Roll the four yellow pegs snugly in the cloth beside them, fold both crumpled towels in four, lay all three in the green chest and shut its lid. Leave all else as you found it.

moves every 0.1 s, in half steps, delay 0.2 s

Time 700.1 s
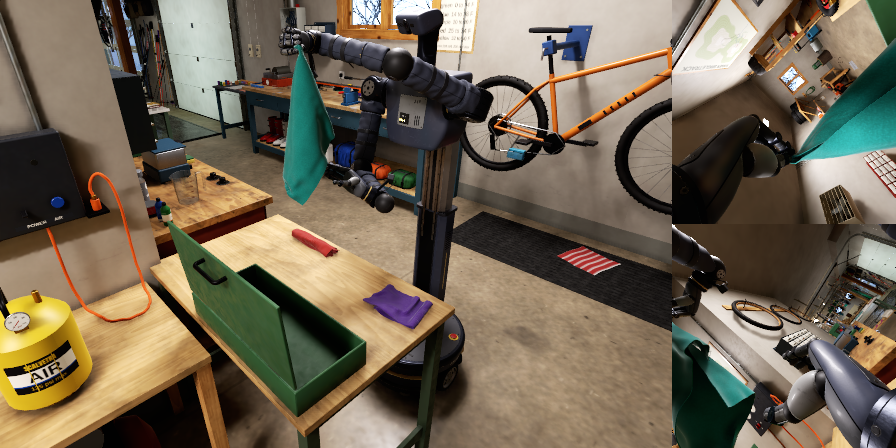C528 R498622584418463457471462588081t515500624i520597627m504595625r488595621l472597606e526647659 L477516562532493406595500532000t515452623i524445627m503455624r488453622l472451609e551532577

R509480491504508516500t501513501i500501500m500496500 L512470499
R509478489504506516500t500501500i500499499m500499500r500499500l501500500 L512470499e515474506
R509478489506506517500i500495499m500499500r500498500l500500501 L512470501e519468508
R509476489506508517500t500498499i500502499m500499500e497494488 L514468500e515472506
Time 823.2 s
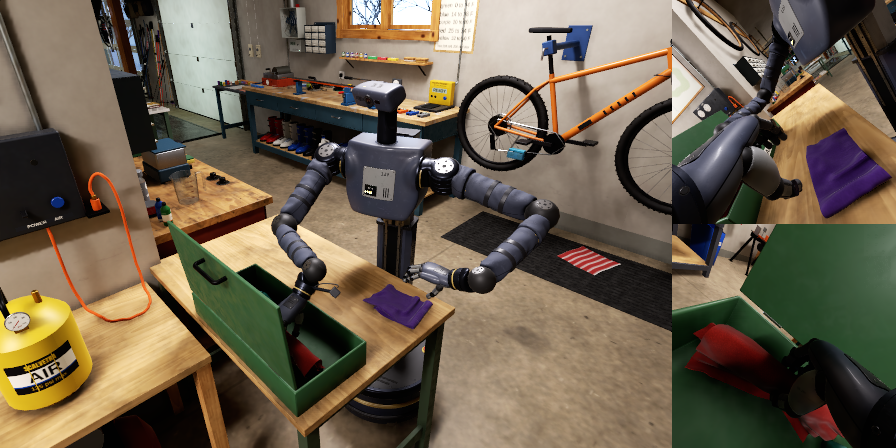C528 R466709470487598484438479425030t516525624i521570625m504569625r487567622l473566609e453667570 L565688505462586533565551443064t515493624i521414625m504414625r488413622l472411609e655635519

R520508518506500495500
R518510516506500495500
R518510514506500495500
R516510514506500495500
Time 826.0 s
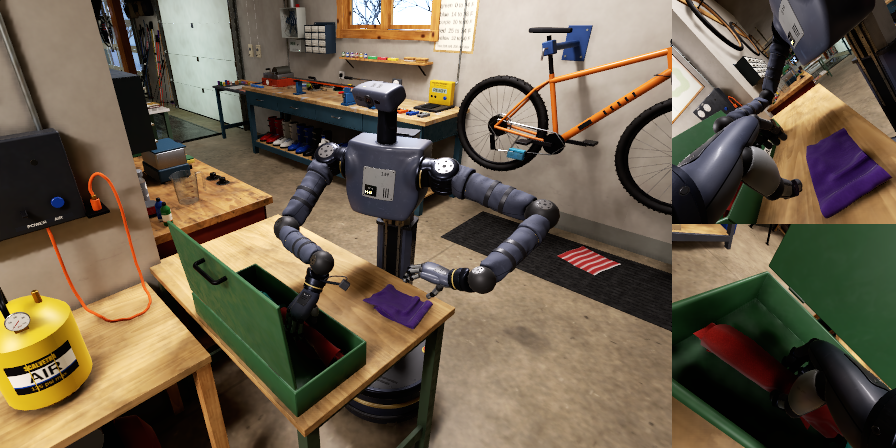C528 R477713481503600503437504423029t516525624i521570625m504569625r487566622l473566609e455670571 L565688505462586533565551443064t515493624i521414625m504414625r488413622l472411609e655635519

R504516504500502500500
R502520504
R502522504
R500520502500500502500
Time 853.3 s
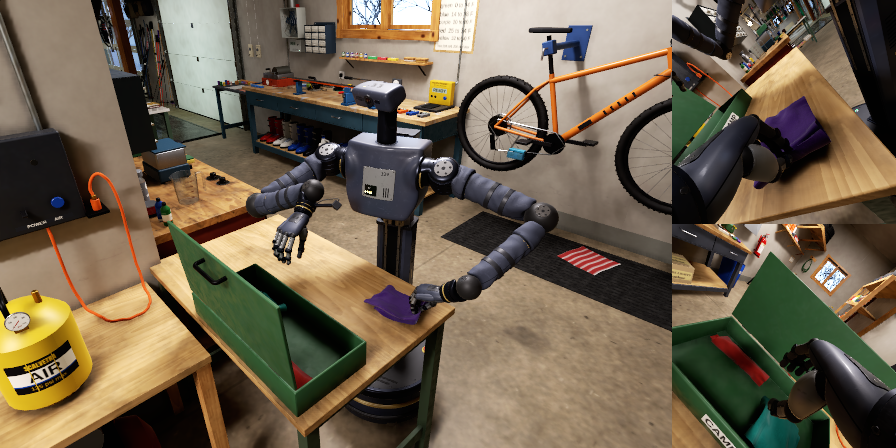C528 R467663510488596477453474416051t515514624i521580625m504580625r488580622l473583609e427655590 L570718516480597516576525440000t516455622i522443626m504444624r488449622l472447609e656638522

L494478505500502500500
L494478505
L494478505
L492480505500500498500
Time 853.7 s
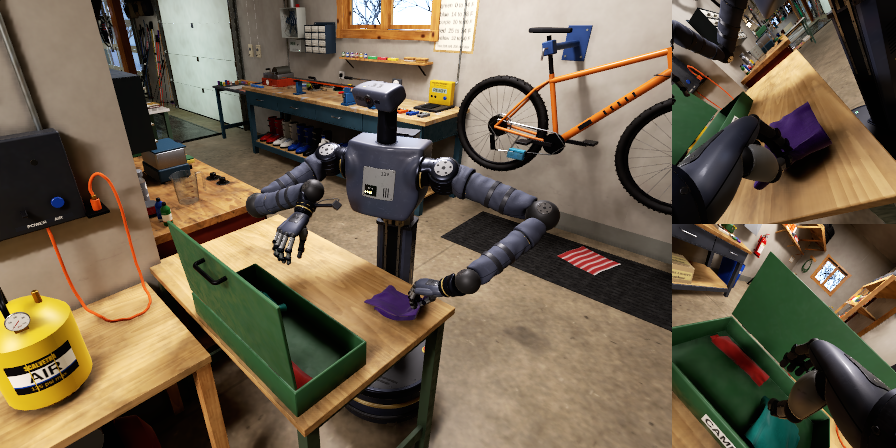C528 R467663510488596477453474416051t515514624i521580625m504580625r488580622l473583609e427655590 L569713517480597516576525440000t516455622i522443626m504444624r488449622l472447609e657637522

L492480505498502498500
L493480507
L493482507
L492488505
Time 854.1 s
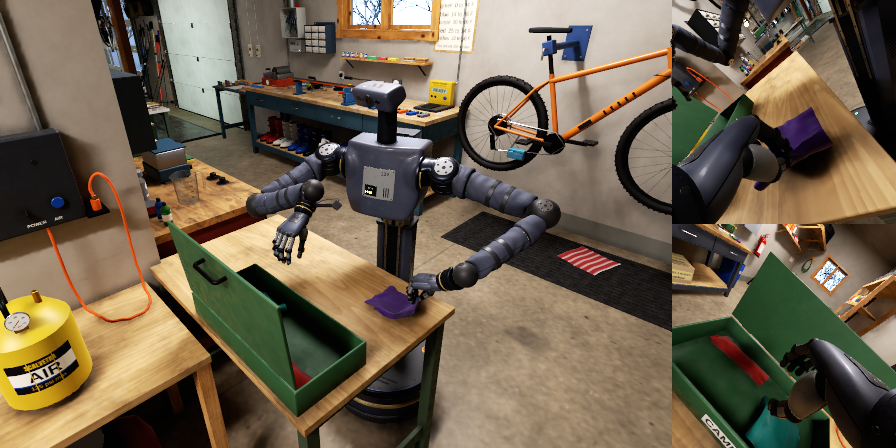C528 R467663510488597477453474416051t515514624i521580625m504580625r488580622l473583609e427655590 L567708518481597515575524439000t516455622i522443626m504444624r488449622l472447609e658635522

L496492502
L498496500
hold
hold
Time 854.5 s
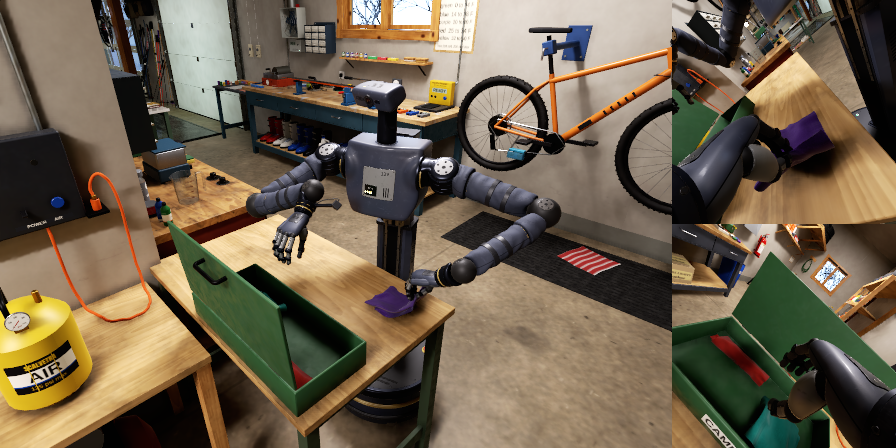C528 R467663510488597477453474416051t515514624i521580625m504580625r488580622l473583609e427655590 L567707518481597515575524439000t516455622i522443626m504444624r488449622l472447609e658635522

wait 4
L498496502
L496490504500500498500
L493482507
L491474509498500498500
L489466511498500496500
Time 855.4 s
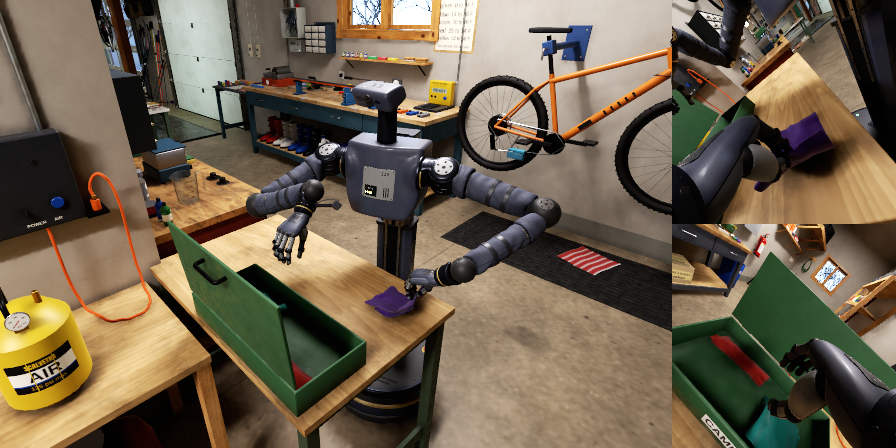C528 R467663510488597477453474416051t515514624i521580625m504580625r488580622l473583609e427655590 L566705519482597515576523439000t516455622i522443626m504444624r488449622l472447609e658635522

L487464511498500496500
L487464509498498496500
L489464507
L489464507498500498500
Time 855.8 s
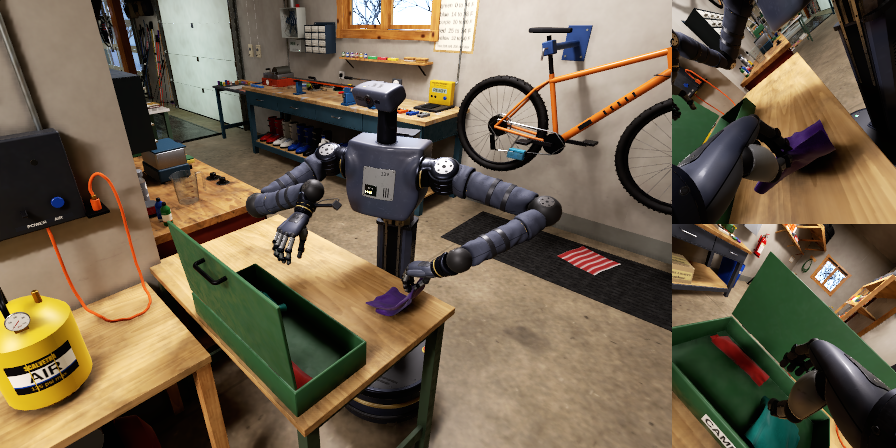C528 R467663510488596477453474416051t515514624i521580625m504580625r488580622l473583609e427655590 L563698521484598513576520438000t516455622i522443626m504444624r488449622l472447609e658633522

L489464507498500496500
L489464505498500496500
L490464503498498496500
L492462501
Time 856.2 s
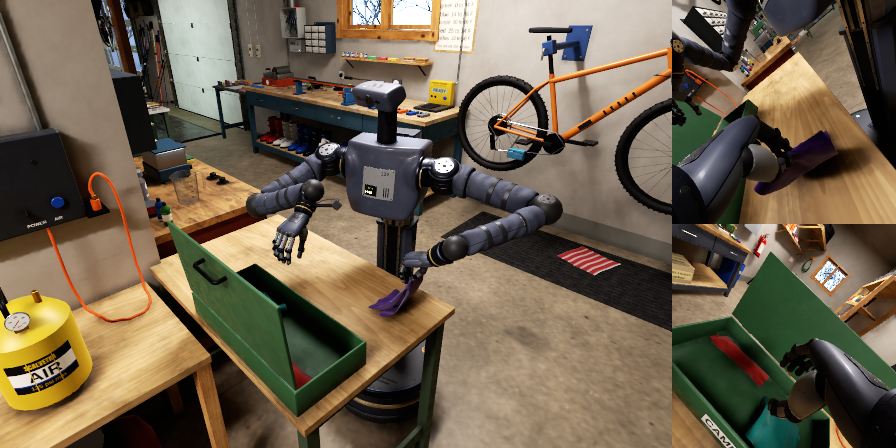C528 R467663510488596477453474416051t515514624i521580625m504580625r488580622l473583609e427655590 L561690522487599511577517439000t516455622i522443626m504444624r488449622l472447609e658632522

L492462501498498496500
L492464501498498496500
L492462499498496496500
L492462497496496496500
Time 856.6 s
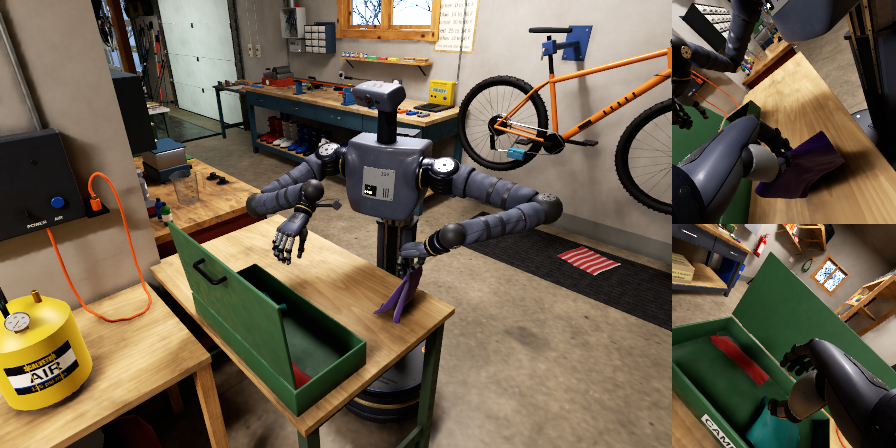C528 R467663510488596477453474416051t515514624i521580625m504580625r488580622l473583609e427655590 L559682522489599509579514440000t516455622i522443626m504444624r488449622l472447609e657631521

L492462497495496494500
L490462497497496494500e488486485
L489462495498496496500e489488487
L489462495498498496500
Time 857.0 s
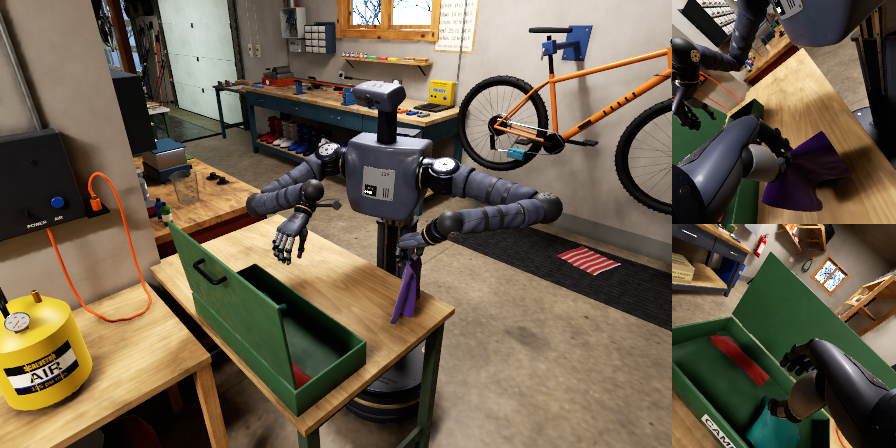C528 R467663510488596477453474416051t515514624i521580625m504580625r488580622l473583609e427655590 L557673522493600506581509442000t516455622i522443626m504444624r488449622l472447609e655629519

L489464495498498496500
L489466491496496496500
L491468491498494496500
L489468489498494496500
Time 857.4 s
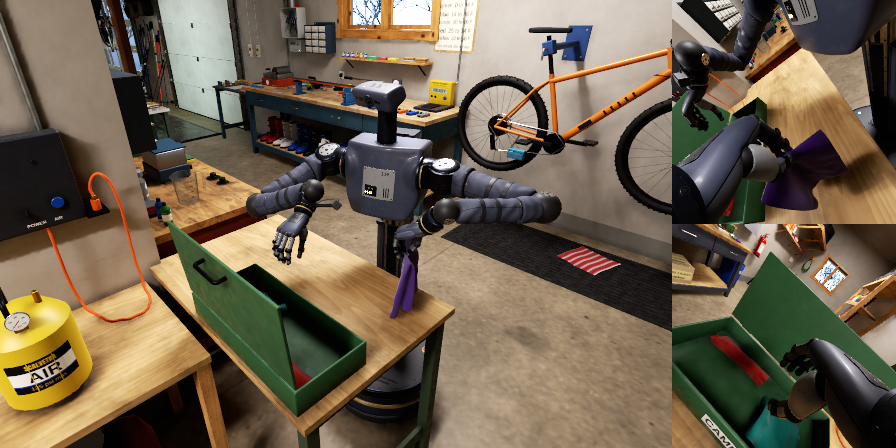C528 R467663510488597477453474416051t515514624i521580625m504580625r488580622l473583609e427655590 L556666520495600504582506443000t516455622i522443626m504444624r488449622l472447609e653627516

L488468485498494496500
L488470483498496496500
L488470481498496496500
L488470479498494496500
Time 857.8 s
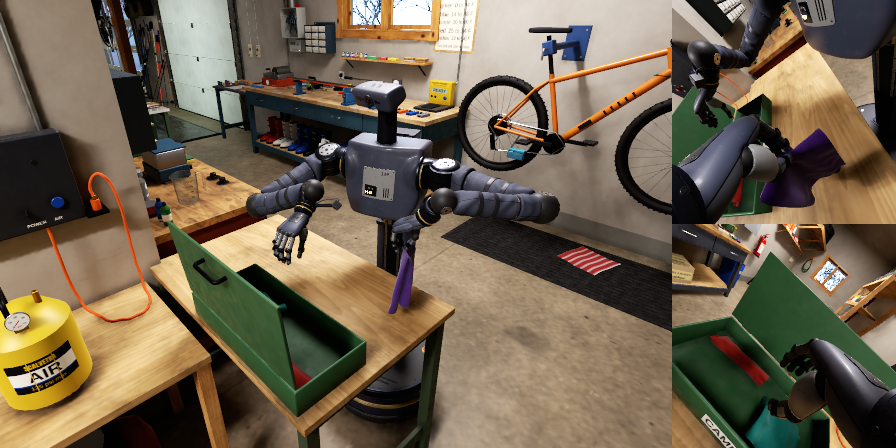C528 R467663510488596477453474416051t515514624i521580625m504580625r488580622l473583609e427655589 L553659517498600501585502447000t516455622i522443626m504444624r488449622l472447609e649626512

L487472477498494496500
L485474475498494496500
L485474473498494496500
L485476473498494496500
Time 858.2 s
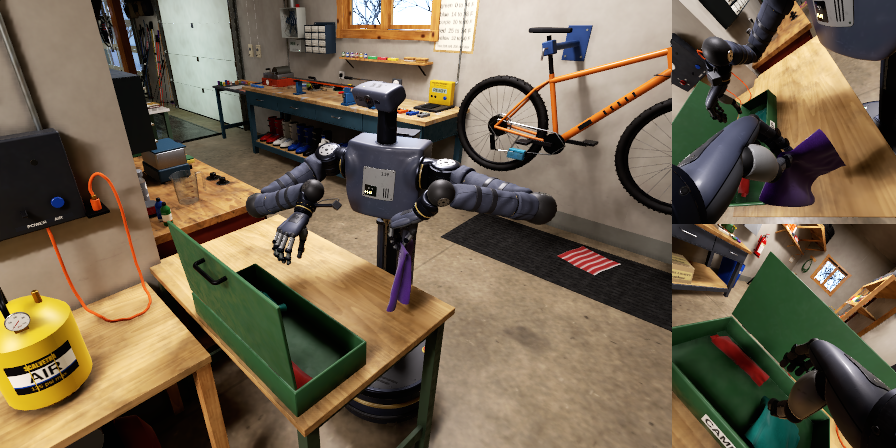C528 R467663510488596477453474416051t515514624i521580625m504580625r488580622l473583609e427655589 L551653513501600500587499450000t516455622i522443626m504444624r488449622l472447609e644624509

L487478475
L492484483498498498500
L495490490
L498496496500498500500
